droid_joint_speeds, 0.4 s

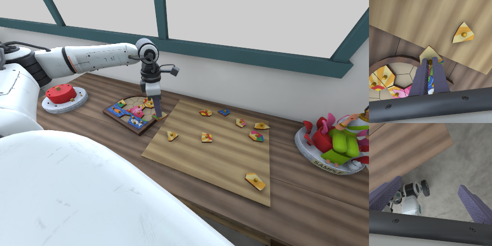R joints -3 106 14 126 -70 89 -116, 320 -365 185, 0 0 -100, -42 -91 0, 128. L joints 89 73 -92 102 -90 88 -16, 434 402 79, 0 -1 -100, -70 -71 0, 10. Torso joints 326. Base. Head 36 47. Camera 135 47 495, 55 40 -73, 58 -81 0

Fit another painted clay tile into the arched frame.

[0.00, 0.00, 0.00, 0.00, 0.00, 0.00, 0.00, 0.00, -0.08, 0.22, 0.02, -0.24, -0.02, -0.06, 0.00, 0.95, 0.000, 0.000, 0.000, 0.000, 0.00, 0.00]
